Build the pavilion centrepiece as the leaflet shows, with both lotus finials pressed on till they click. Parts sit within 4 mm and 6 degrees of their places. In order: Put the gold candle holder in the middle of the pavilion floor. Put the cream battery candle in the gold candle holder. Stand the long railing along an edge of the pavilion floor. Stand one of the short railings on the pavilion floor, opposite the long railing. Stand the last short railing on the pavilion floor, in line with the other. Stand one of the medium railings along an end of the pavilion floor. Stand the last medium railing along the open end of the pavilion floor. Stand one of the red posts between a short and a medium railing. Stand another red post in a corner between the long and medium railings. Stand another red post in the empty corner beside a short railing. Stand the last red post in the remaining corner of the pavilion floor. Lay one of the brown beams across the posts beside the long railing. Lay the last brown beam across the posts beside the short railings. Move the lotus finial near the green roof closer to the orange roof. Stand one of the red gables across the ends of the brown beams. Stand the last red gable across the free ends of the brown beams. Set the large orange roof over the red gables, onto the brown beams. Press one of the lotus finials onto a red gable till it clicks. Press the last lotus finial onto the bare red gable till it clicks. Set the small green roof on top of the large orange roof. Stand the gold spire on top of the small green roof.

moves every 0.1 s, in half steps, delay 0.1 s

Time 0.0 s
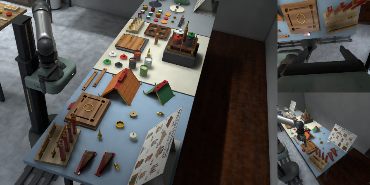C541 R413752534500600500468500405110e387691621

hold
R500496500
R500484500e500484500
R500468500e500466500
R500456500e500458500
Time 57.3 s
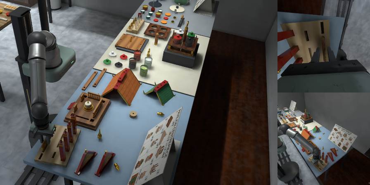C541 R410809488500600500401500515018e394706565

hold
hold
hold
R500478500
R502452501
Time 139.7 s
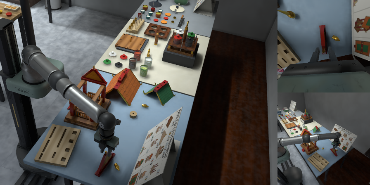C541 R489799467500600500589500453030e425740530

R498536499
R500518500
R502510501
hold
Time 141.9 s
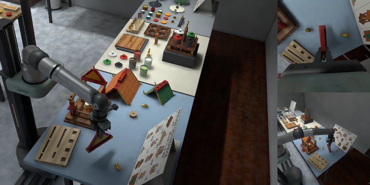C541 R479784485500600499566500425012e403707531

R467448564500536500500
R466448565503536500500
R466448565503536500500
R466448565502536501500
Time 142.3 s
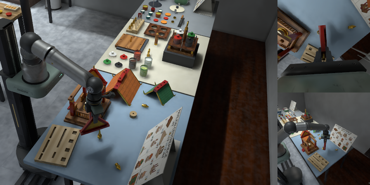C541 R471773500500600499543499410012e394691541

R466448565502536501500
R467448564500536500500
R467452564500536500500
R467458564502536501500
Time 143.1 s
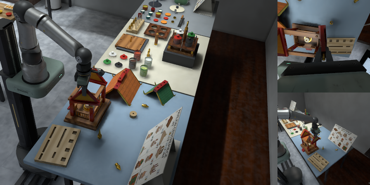C541 R456754528500600500489500401012e382668573

R477504546502526501500
R486520525500514500500
R494520508
hold
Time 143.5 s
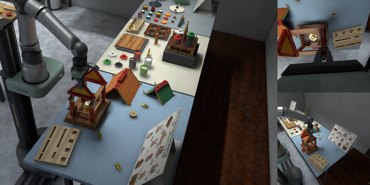C541 R451755538500600500471500404012e380665584

hold
R500506500
R500512500
R500514500
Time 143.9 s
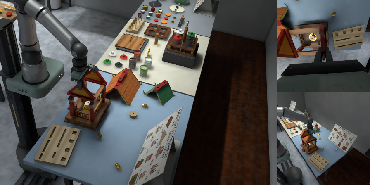C541 R450757538500600500470500404012e380665584

R500514500
R500516500e498502487
R500518500e498504487
Re498502493
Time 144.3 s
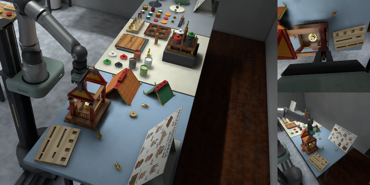C541 R451760538500600500471500404012e380665582

hold
R500500500
hold
R500500500500500500514
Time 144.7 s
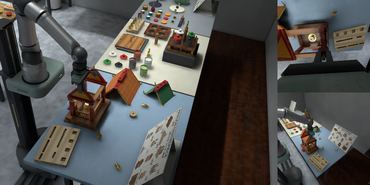C541 R450762538500600500470500404012e380665581

hold
hold
hold
R500496500
R500478500
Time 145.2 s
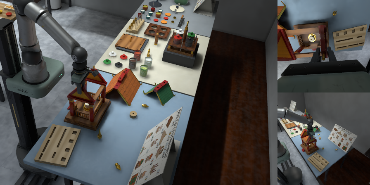C541 R450762538500600500470500404026e380665581

R502454501
R500426500
R503412503500502500500
R510428516500510500500
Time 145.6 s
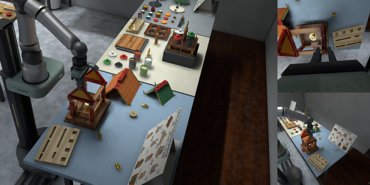C541 R451752538500600500471500404026e379664586

R523452532500520500500
R534482547500528500500
R540506555500534500516
R542516556500536500500
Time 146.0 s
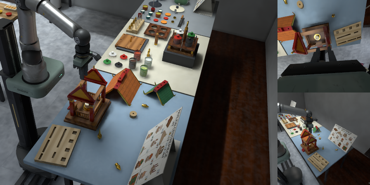C541 R455741545501600499458500409026e379663591

R543516557502536501500
R543516557502536501500
R542514556500536500500
R540514558501536498500
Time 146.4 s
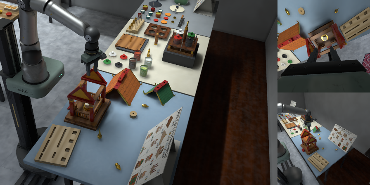C541 R464744557499600500434499424042e383664589

R542514559501536498500e520506483
R543516557500534500500
R542516556500534500500
R543522557500536500500
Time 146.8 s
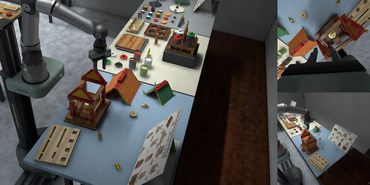C541 R473747570500600500417500445042e388665586

R543530557500536500500
R543538557501536498500
R540544558500536497500
R540546558498536499500
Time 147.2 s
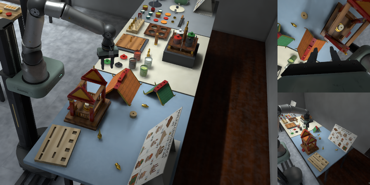C541 R483754583499600500405499469042e397668583

R543546557500536500500
R543546557501536498500e558526494
R540548558500536500500
R542546556500536500500
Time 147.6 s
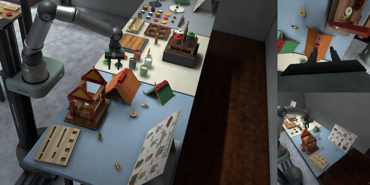C541 R492764596500600500400500496042e409673582

R543546557501534498500
R540548555500534497500
R537548549498530499500
R523544532500520500500
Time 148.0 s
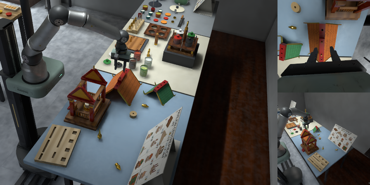C541 R501775608500600500403500523042e421679586

R510536513
R502520501
hold
hold
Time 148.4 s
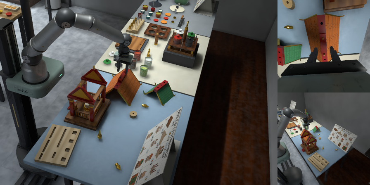C541 R504782613500600500405500532042e427683588

hold
R500524500
R502546501500502500500e518518491
R502548501
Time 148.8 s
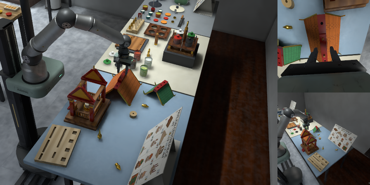C541 R504786612500600500405500532042e428683588

R500538500
R500524500
R500512500
hold
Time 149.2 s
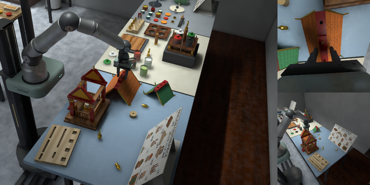C541 R504793613500600500405500533042e432687587

R500500500
R500500500500500500460
R500500500500500500460
R500500500500500500460
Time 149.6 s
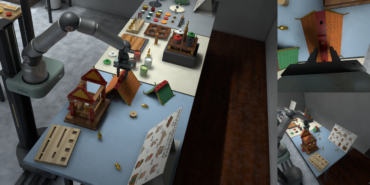C541 R504793613500600500405500533028e432687587

R500500500500500500490
R500500500500500500490
R500500500500500500490
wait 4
R500478500
R500452500
R495424496
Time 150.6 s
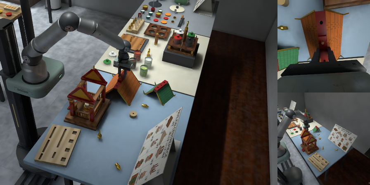C541 R504792613500600500405500532024e431686587

R494406492e459466499
R492398491e456466499
R492398488e456470505
R491396489e457472508
